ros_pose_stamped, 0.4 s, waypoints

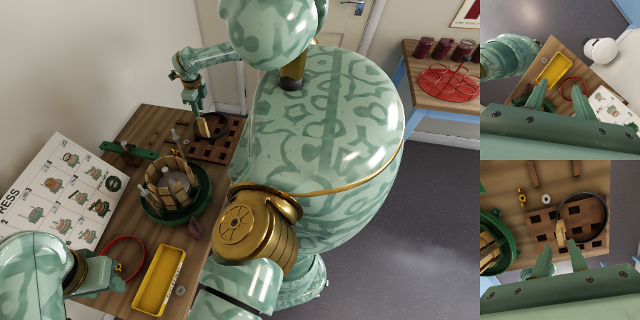R 417 -283 985, 1 0 -100, 2 -100 0, 30. L 328 362 1099, 0 0 -100, 89 45 0, 45. Base. Camera 15 359 1628, 22 -56 -80, -96 -29 -6
right_pose: {position: {x: 0.4168, y: -0.2829, z: 0.9847}, orientation: {x: 1.000, y: 0.011, z: 0.005, w: 0.000}}
right_gripper: {position: 0.0304}
left_pose: {position: {x: 0.3283, y: 0.3621, z: 1.0989}, orientation: {x: 0.525, y: 0.851, z: -0.002, w: 0.000}}
left_gripper: {position: 0.0449}
base: {forward: 0.0000, left: 0.0000, turn_left: 0.000}

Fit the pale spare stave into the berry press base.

right_pose: {position: {x: 0.4200, y: -0.2818, z: 0.9435}, orientation: {x: 1.000, y: 0.011, z: 0.004, w: 0.002}}
left_pose: {position: {x: 0.3284, y: 0.3623, z: 1.0988}, orientation: {x: 0.525, y: 0.851, z: -0.001, w: 0.001}}
base: {forward: 0.0001, left: 0.0000, turn_left: 0.000}
